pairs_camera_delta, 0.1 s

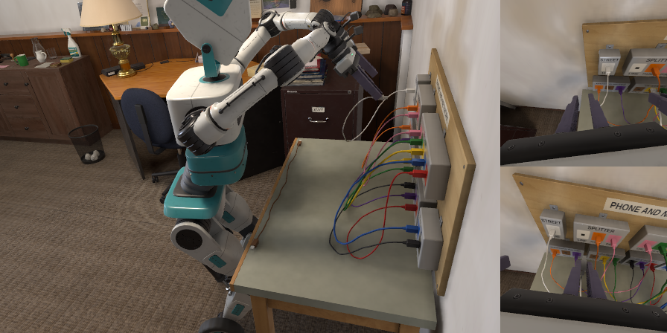R 412 -235 1206, 71 69 17, -31 52 -80, 14. L 442 -345 1345, 75 60 28, -10 52 -85, 25. Base. Camera 769, -11 -85 -52

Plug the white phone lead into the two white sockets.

R: position x=+46 y=+3 z=-4 rotation rx=+0.1 ry=+0.1 rz=-0.7 grip=-14 | L: position x=-23 y=-15 z=+48 rotation rx=-0.5 ry=-6.5 rz=-3.4 | base forward=+0 left=+0 turn_left=+0.0
